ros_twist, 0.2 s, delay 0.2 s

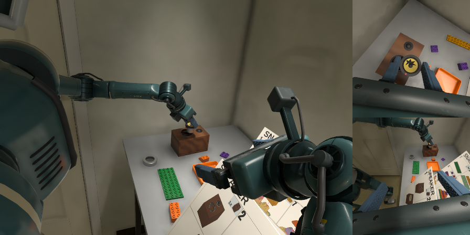R 418 -121 411, -1 85 -52, 98 12 17, 110. L 590 427 156, 58 22 -79, 35 -94 0, 46. Base. Camera 198 -415 672, 32 82 -47, 94 -33 6

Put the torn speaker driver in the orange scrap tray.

right_twist: {linear: {x: 0.000, y: 0.000, z: 0.000}, angular: {x: 0.00, y: 0.00, z: 0.00}}
right_gripper: {position: 0.110}
left_twist: {linear: {x: 0.027, y: -0.217, z: -0.082}, angular: {x: 0.00, y: 0.00, z: -0.36}}
left_gripper: {position: 0.036}
cmd_vel: {linear: {x: 0.000, y: 0.000}, angular: {z: 0.00}}
